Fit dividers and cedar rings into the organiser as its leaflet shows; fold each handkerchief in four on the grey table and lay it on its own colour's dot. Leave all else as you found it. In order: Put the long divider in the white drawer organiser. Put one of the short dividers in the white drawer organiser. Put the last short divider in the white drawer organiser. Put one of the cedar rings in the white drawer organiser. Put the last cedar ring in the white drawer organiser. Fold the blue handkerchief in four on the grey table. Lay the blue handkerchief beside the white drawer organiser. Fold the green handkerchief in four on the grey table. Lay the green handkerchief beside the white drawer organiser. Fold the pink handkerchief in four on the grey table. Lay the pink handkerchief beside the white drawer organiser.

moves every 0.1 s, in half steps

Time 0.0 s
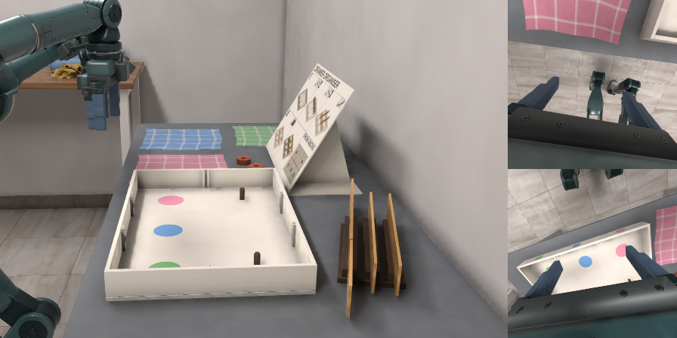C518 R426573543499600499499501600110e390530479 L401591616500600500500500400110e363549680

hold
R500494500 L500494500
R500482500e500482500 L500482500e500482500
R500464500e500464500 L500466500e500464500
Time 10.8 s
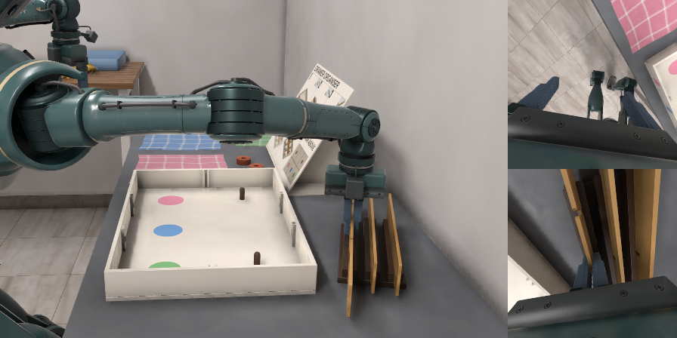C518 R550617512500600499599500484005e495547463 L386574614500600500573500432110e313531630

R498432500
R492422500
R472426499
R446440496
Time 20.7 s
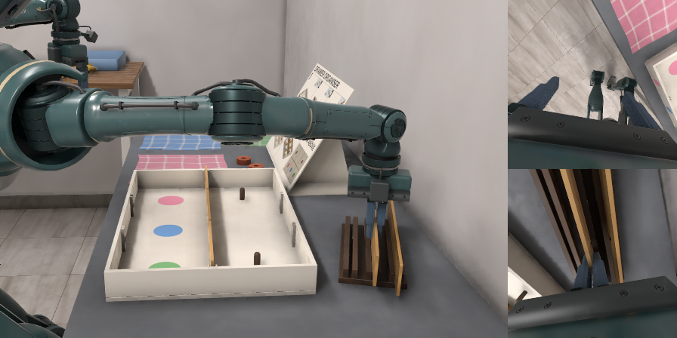C518 R559614503499600500599501484005e495547465 L386574614500600500573500432110e313531630

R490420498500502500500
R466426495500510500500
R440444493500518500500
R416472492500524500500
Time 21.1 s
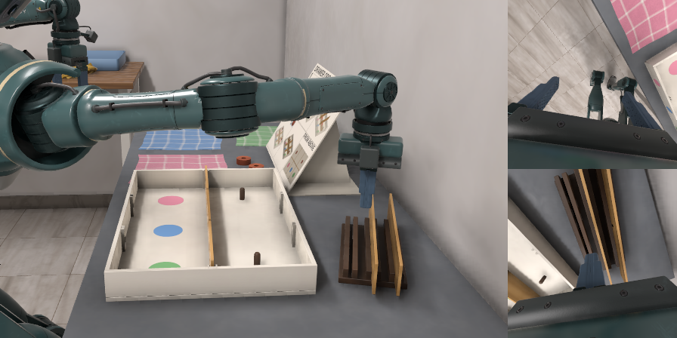C518 R551599502500600500597500477000e492543456 L385574614500600500573500432110e313531630

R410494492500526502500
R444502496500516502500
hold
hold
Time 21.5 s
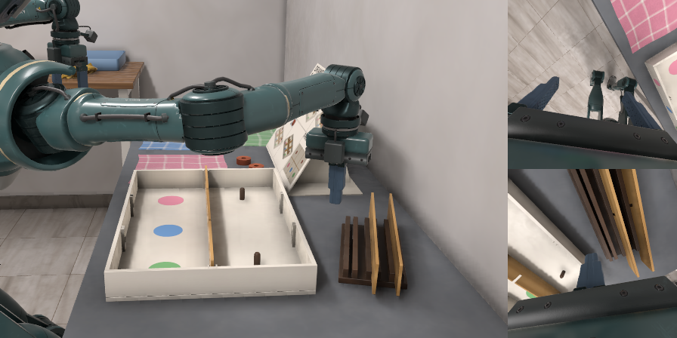C518 R539598501500600500594499465000e488545446 L385574614500600500573500432110e313531630

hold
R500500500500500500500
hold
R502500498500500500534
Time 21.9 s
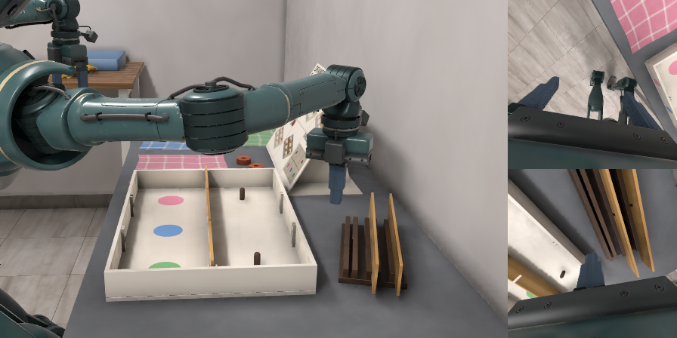C518 R539598501500600500594500465000e488545446 L385574614500600500573500432110e313531630

R519498487500494500500
R537496476500488500500
R556494462500482500500
R566494455500478500500
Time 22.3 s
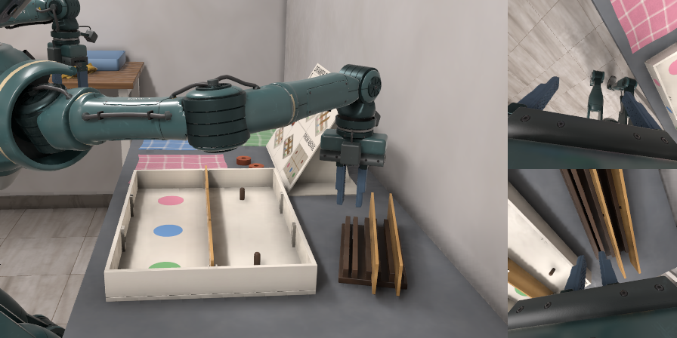C518 R547597496500600500596500473027e489545448 L385574614500600500573500432110e313531630

R558496462500480500500
R541496474500486498500
R523498487500492498500
R506500494
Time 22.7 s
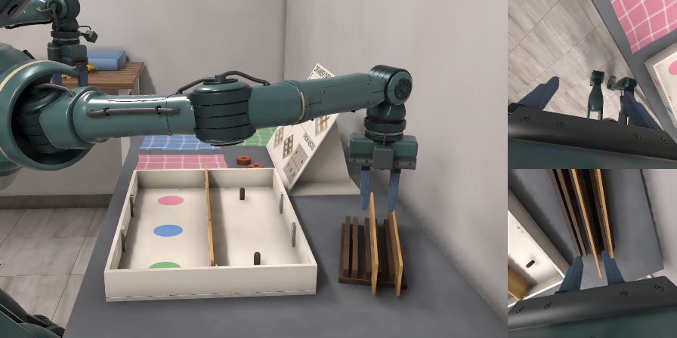C518 R556596490500600500599500484034e491544453 L385574614500600500573500432110e313531630

hold
hold
hold
hold
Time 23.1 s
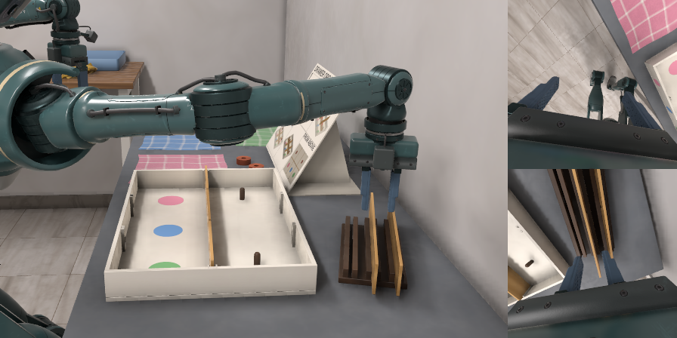C518 R556596490500600500599500484034e491544453 L385574614500600500573500432110e313531630

hold
hold
R503516514
R507536530
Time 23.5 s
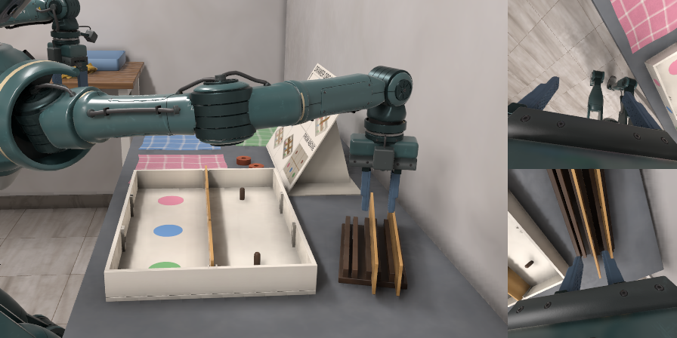C518 R557597491500600500599500484034e491544453 L385574614500600500573500432110e313531630

R510554546
R510562552500502502500
R508562542
R505558524
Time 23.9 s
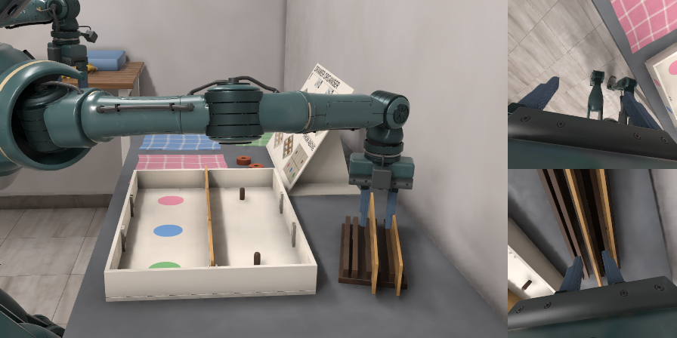C518 R559610501499600500599501483034e495547463 L386574614500600500573500432110e313531630

R502550510
R500540504e502504508
R500522500e502500504
hold
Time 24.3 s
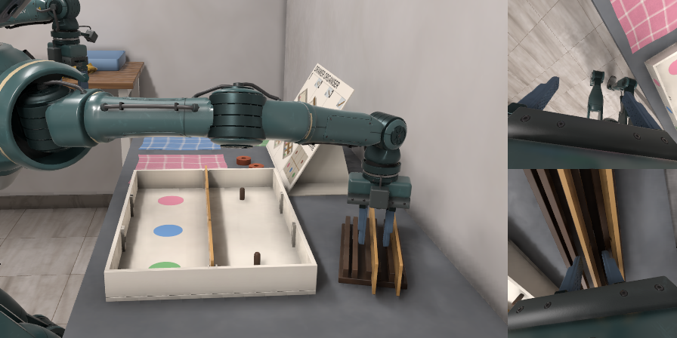C518 R559619502499600500599501483034e495549465 L386574614500600500573500432110e313531630

hold
R500500500
hold
hold
R500500500498500500466
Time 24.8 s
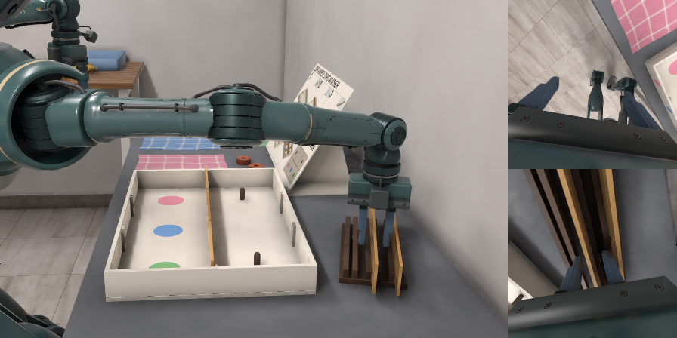C518 R559619502499600500599501483034e495550465 L385574614500600500573500432110e313531630

hold
R500500500500500500500
hold
hold
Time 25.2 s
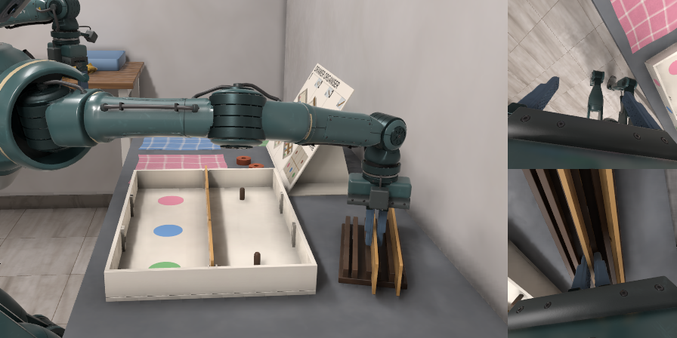C518 R559619502499600499599501483005e495549465 L385574614500600500573500432110e313531630

hold
hold
hold
hold
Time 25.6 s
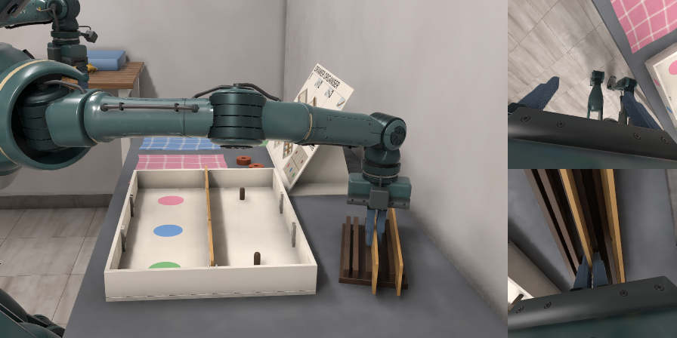C518 R559619502499600499599501484005e495549465 L385574614500600500573500432110e313531630

R502496500
R500478500
R500454500
R498430500
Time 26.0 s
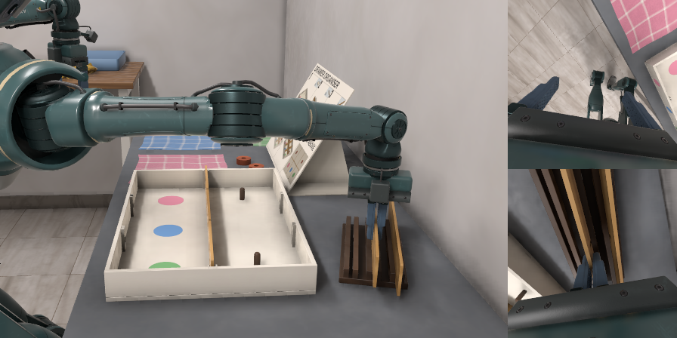C518 R559614502499600499599501483005e495548464 L386574614500600500573500432110e313531630

R492420500500502500500
R466428497500508500500
R438444493500518500500
R414470492500526500500
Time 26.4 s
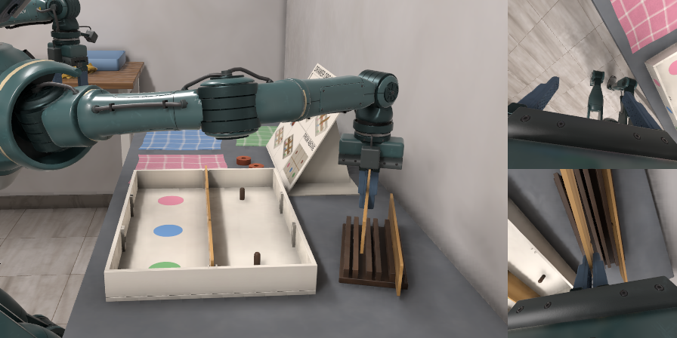C518 R552599501500600499597500477005e492543456 L386574614500600500573500432110e313531630

R400494494500528500500
R394504499502530502500
R393504511502532502500
R397504528500536502500
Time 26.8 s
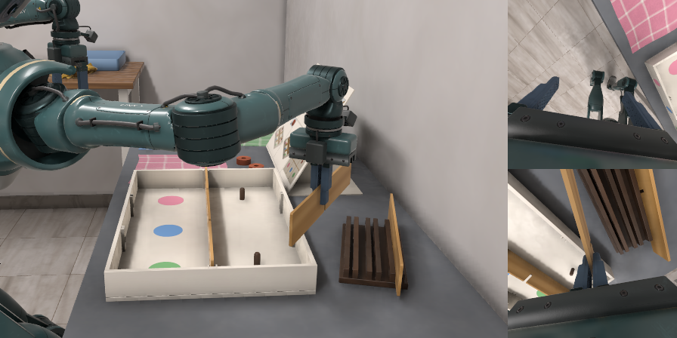C518 R529598501501600500589499455005e485548440 L386574614500600500573500432110e313531630

R402504544500540502500
R409504558500542504500
R415504568500542504500e515478529
R419504575500542504500e520466543
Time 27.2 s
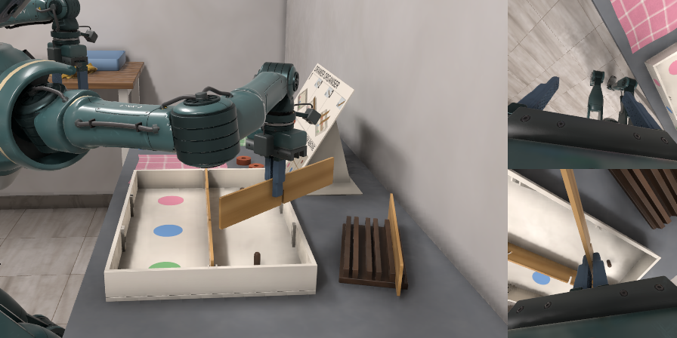C518 R509599513500600499571500430005e486547442 L385574614500600500573500432110e313531630

R423502577500540502500
R425504577500540502500
R425504577500540504500
R425502577500540504500
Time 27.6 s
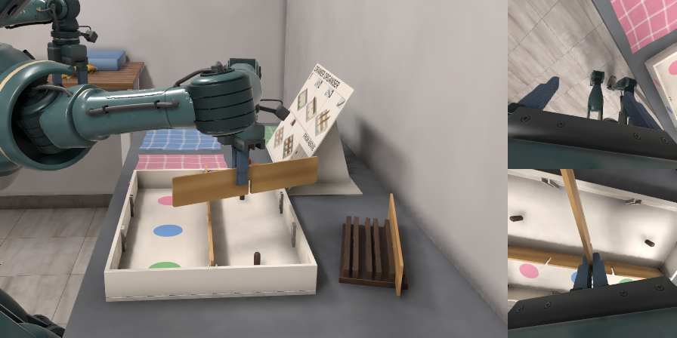C518 R492599529498600499547500412005e491540455 L386574614500600500573500432110e313531630

R423504577500540502500
R427502575502540502500e508464582
R433502569502538502500e505470578
R448502554500528502500e501478564
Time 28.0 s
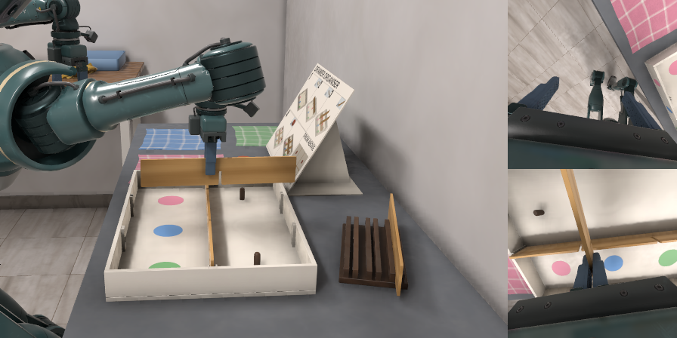C518 R476600546497600499519500402005e494533473 L385574614500600500573500432110e313531630

R464502536500518502500
R481500517500510500500
R494498506500504500500
hold
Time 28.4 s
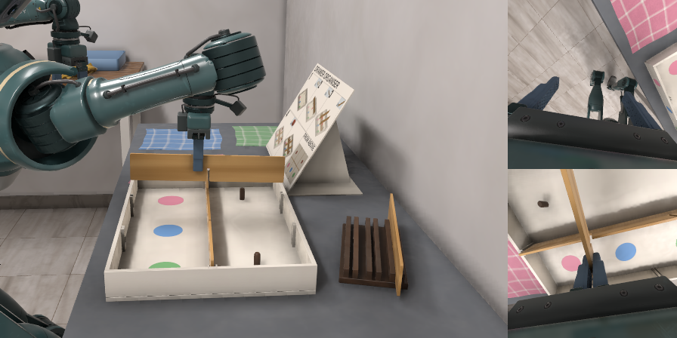C518 R471600550496600499510499400005e493531480 L385574614500600500573500432110e313531630

R502500500
hold
hold
R496510496500498500500
R492518496
